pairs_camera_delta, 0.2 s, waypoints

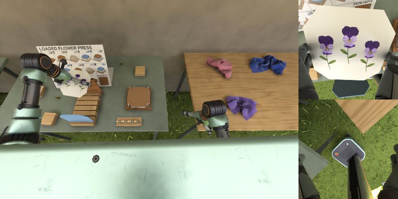R 276 143 720, 1 45 89, 77 57 -29, 126, tips 0 -98 130, 12 96 133, -12 96 132. L -429 -95 697, 4 21 98, 99 15 -7, 126, tips 0 88 138, 12 -86 139, -12 -86 139. Base. Camera 803, 1 -45 -89

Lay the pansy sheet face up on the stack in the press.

R: position x=+5 y=+1 z=+1 rotation rx=+0.0 ry=-0.3 rz=+0.1 index index_x=+0 index_y=+1 index_z=-1 middle middle_x=+0 middle_y=+1 middle_z=-1 | L: position x=+6 y=-1 z=-3 rotation rx=+0.0 ry=-0.2 rz=+0.1 thumb thumb_x=+0 thumb_y=-12 thumb_z=+6 index index_x=+0 index_y=+8 index_z=+4 middle middle_x=+0 middle_y=+9 middle_z=+4 | base forward=-3 left=-41 turn_left=+1.7
